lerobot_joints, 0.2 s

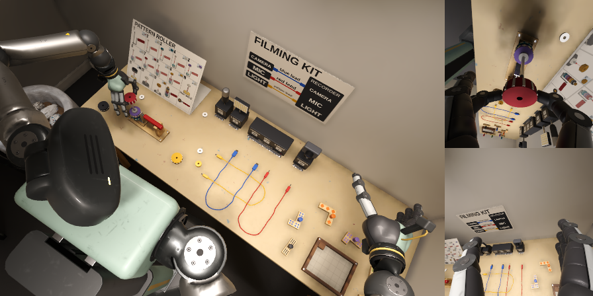R joints 87 133 -58 128 -42 20 -154, 399 -535 601, 92 9 -39, 2 -98 -20, 126, tips 0 -75 145, 23 74 147, 0 74 147, -23 74 147. L joints 101 74 -120 103 -62 15 -51, 453 383 187, 0 -32 -95, 98 17 -6, 49, tips 0 35 134, 23 -79 145, 0 -31 131, -23 -79 144. Torso joints 855. Base. Camera 64 -264 1217, 36 17 -92, 52 -86 4
{"right_j1.pos": 87.1, "right_j2.pos": 132.5, "right_j3.pos": -57.5, "right_j4.pos": 127.9, "right_j5.pos": -41.7, "right_j6.pos": 20.0, "right_j7.pos": -154.1, "right_grip.pos": 100, "right_thumb_x.pos": 0.0, "right_thumb_y.pos": -75.3, "right_thumb_z.pos": 145.1, "right_index_x.pos": 23.0, "right_index_y.pos": 73.6, "right_index_z.pos": 146.7, "right_middle_x.pos": 0.0, "right_middle_y.pos": 73.6, "right_middle_z.pos": 146.7, "right_ring_x.pos": -23.0, "right_ring_y.pos": 73.6, "right_ring_z.pos": 146.7, "left_j1.pos": 101.0, "left_j2.pos": 73.6, "left_j3.pos": -119.6, "left_j4.pos": 102.5, "left_j5.pos": -62.0, "left_j6.pos": 15.3, "left_j7.pos": -50.8, "left_grip.pos": 39, "left_thumb_x.pos": 0.0, "left_thumb_y.pos": 35.3, "left_thumb_z.pos": 134.5, "left_index_x.pos": 23.0, "left_index_y.pos": -79.3, "left_index_z.pos": 144.8, "left_middle_x.pos": 0.0, "left_middle_y.pos": -31.2, "left_middle_z.pos": 131.3, "left_ring_x.pos": -23.0, "left_ring_y.pos": -78.8, "left_ring_z.pos": 144.5, "t1.pos": 855.1, "forward.pos": 0.0, "left.pos": 0.0, "turn_left.pos": 0.0}

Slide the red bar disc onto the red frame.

{"right_j1.pos": 87.1, "right_j2.pos": 132.5, "right_j3.pos": -57.5, "right_j4.pos": 127.9, "right_j5.pos": -41.7, "right_j6.pos": 20.0, "right_j7.pos": -154.1, "right_grip.pos": 100, "right_thumb_x.pos": 0.0, "right_thumb_y.pos": -75.3, "right_thumb_z.pos": 145.1, "right_index_x.pos": 23.0, "right_index_y.pos": 73.6, "right_index_z.pos": 146.8, "right_middle_x.pos": 0.0, "right_middle_y.pos": 73.6, "right_middle_z.pos": 146.8, "right_ring_x.pos": -23.0, "right_ring_y.pos": 73.6, "right_ring_z.pos": 146.8, "left_j1.pos": 100.1, "left_j2.pos": 72.1, "left_j3.pos": -118.8, "left_j4.pos": 103.6, "left_j5.pos": -61.2, "left_j6.pos": 14.5, "left_j7.pos": -48.2, "left_grip.pos": 27, "left_thumb_x.pos": 0.0, "left_thumb_y.pos": 29.5, "left_thumb_z.pos": 133.2, "left_index_x.pos": 23.0, "left_index_y.pos": -79.2, "left_index_z.pos": 144.9, "left_middle_x.pos": 0.0, "left_middle_y.pos": -23.9, "left_middle_z.pos": 129.5, "left_ring_x.pos": -23.0, "left_ring_y.pos": -78.5, "left_ring_z.pos": 144.6, "t1.pos": 855.1, "forward.pos": -0.1, "left.pos": 0.0, "turn_left.pos": 0.0}
